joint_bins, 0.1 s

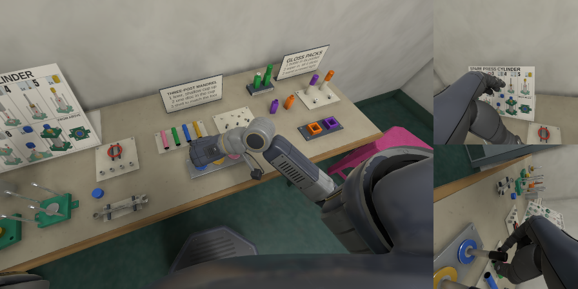R joints 73 29 -98 119 54 -66 -80, 389 -33 100, 58 17 -80, -27 96 1, 9, tips 15 28 125, 16 61 126, 7 44 65, -10 41 58, -22 41 52. L joints 91 81 -32 133 80 -99 74, 365 323 407, 45 -25 -86, -76 -61 -22, 96, tips 15 12 123, 21 -106 124, 4 -106 125, -13 -107 122, -28 -104 102. Torso joints 590. Base. Head -14 59. Camera 98 -16 636, 50 -13 -86, -25 -97 0

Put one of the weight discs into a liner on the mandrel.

126 128 130 128 129 127 128 46 128 130 128 128 128 128 128 127 129 128 129 130 128 128 129 128 128 128 128 128 128 128 255 128 128 128 128 128 128 128 128 128 128 128 128 128 128 128 128 128 128 128 128 128
